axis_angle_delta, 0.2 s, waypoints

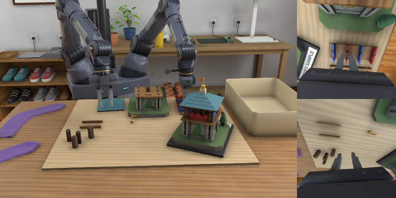R 596 -150 125, 29 -4 -95, 13 99 0, 31. L 547 241 62, 0 1 -100, -94 35 0, 16. Base. Camera 1653 -374 588, -86 33 -38, 37 93 -2

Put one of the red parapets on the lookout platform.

right position: 2.5 -5.1 -1.0; rotation: 0.12 0.76 -0.64 7.0
left position: 0.0 0.0 0.0; rotation: 0.02 0.00 -1.00 0.9
base: 0.0 0.0 0.0
